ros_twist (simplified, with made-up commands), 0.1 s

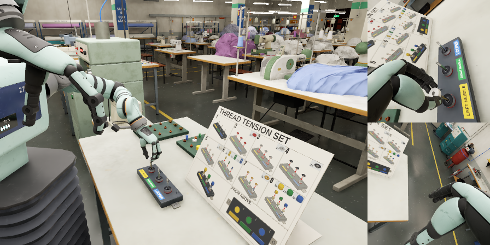R 467 -309 1225, 0 0 -100, 100 0 0, 81, tips 13 -10 103, 18 89 104, 3 90 105. L 418 197 883, 2 -3 -100, -94 34 -3, 14, tips 13 -24 104, 20 -50 106, 5 -51 105. Base. Camera 664 -575 1336, -14 92 -37, 99 15 -1

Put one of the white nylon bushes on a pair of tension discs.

right_twist: {linear: {x: 0.000, y: 0.000, z: 0.000}, angular: {x: 0.00, y: 0.00, z: 0.00}}
right_gripper: {position: 0.081}
right_thumb: {thumb_x: 0.000, thumb_y: 0.000, thumb_z: 0.000}
right_index: {index_x: 0.000, index_y: 0.000, index_z: 0.000}
right_middle: {middle_x: 0.000, middle_y: 0.000, middle_z: 0.000}
left_twist: {linear: {x: -0.002, y: -0.003, z: -0.072}, angular: {x: -0.04, y: 0.02, z: 0.00}}
left_gripper: {position: 0.000}
left_thumb: {thumb_x: 0.000, thumb_y: 0.000, thumb_z: 0.000}
left_index: {index_x: 0.000, index_y: 0.000, index_z: 0.000}
left_middle: {middle_x: 0.000, middle_y: 0.000, middle_z: 0.000}
cmd_vel: {linear: {x: 0.000, y: 0.000}, angular: {z: 0.00}}
